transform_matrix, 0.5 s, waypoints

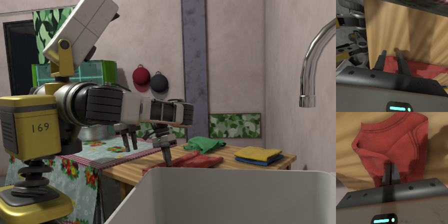R 471 -8 38, 0 -24 -97, 4 97 -24, 2. L 392 146 97, 5 -15 -99, 100 0 5, 31. Base. Camera -324 -832 400, 69 71 -12, 71 -70 -5
right matrix: -0.999 0.038 -0.004 0.471 0.038 0.969 -0.245 -0.008 -0.006 -0.244 -0.970 0.038; gripper: 0.002
left matrix: 0.007 0.999 0.046 0.392 0.988 0.000 -0.153 0.146 -0.153 0.047 -0.987 0.097; gripper: 0.031
base: 0.000 0.000 0.000

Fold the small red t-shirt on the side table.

right matrix: -0.999 0.040 0.008 0.470 0.038 0.979 -0.202 0.007 -0.016 -0.202 -0.979 0.036; gripper: 0.017
